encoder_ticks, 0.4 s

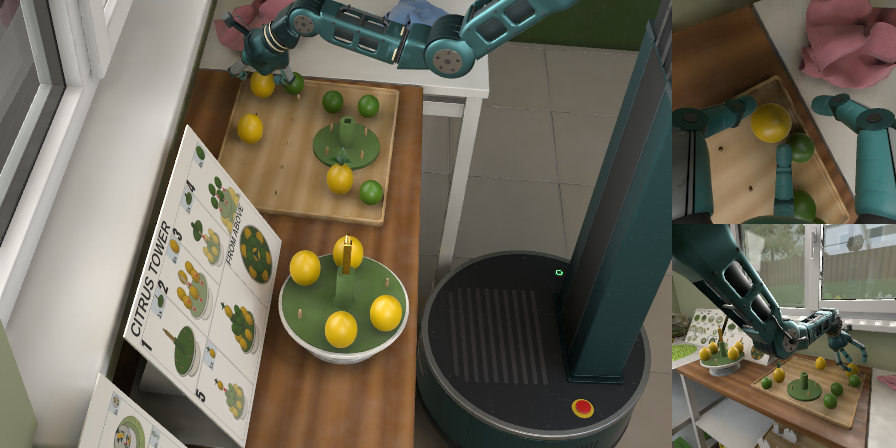R joints 14 33 67 2 -56 124, 640 -210 76, 15 -55 -82, -88 -45 15, 64, tips 0 -40 153, 35 20 152, -35 20 152. Torso joints 658. Base. Camera 504 1354 1320, -1 -68 -74, -100 -2 4
2205,2421,2814,2073,1405,3455,64,0,-40,153,35,20,152,-35,20,152,658,0,0,2048

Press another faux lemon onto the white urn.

2204,2419,2731,2076,1491,3451,64,0,-40,153,35,20,152,-35,20,152,658,0,0,2048
